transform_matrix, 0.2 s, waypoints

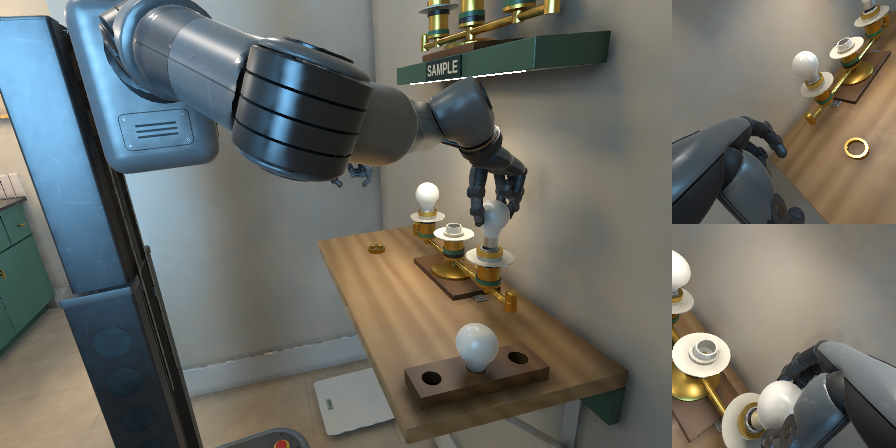R 576 -234 193, 0 0 -100, 97 24 0, 50, tips 17 13 123, 27 80 125, 6 80 124, -14 43 56. L 484 250 168, 0 0 -100, -89 45 0, 38, tips 17 -9 115, 27 -83 116, 6 -44 75, -13 -40 67. Base. Camera 124 -769 421, 26 91 -33, 95 -31 -9
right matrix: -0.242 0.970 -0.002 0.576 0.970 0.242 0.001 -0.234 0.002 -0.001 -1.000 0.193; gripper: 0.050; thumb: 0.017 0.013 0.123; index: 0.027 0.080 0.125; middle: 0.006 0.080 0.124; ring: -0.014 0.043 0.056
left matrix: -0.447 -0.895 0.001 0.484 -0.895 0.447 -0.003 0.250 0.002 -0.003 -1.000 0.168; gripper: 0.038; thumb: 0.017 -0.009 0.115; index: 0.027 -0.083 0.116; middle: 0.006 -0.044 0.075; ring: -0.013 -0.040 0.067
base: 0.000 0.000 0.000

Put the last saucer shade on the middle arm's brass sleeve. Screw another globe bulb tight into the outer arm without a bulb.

right matrix: -0.242 0.970 -0.001 0.576 0.970 0.242 0.002 -0.233 0.002 -0.001 -1.000 0.185; gripper: 0.035; thumb: 0.018 0.027 0.122; index: 0.027 0.074 0.124; middle: 0.006 0.073 0.123; ring: -0.013 0.043 0.056
left middle: 0.006 -0.043 0.074; ring: -0.013 -0.040 0.066
base: 0.000 0.000 0.001
